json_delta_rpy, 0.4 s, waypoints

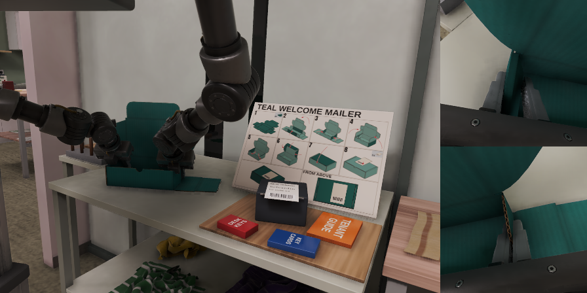R 613 -110 23, 68 4 -73, 5 -100 0, 2. L 605 93 36, 67 2 -74, 4 -100 1, 24. Base. Camera -385 -404 350, 96 16 -22, 17 -99 3

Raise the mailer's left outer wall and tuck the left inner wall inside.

{"right": {"position": {"x": -0.3, "y": -1.9, "z": -7.5}, "rotation": {"roll": -0.2, "pitch": -1.0, "yaw": -0.1}, "grip": 0.00}, "left": {"position": {"x": 1.6, "y": 4.4, "z": -1.3}, "rotation": {"roll": 0.5, "pitch": 0.2, "yaw": 0.5}, "grip": 0.00}}
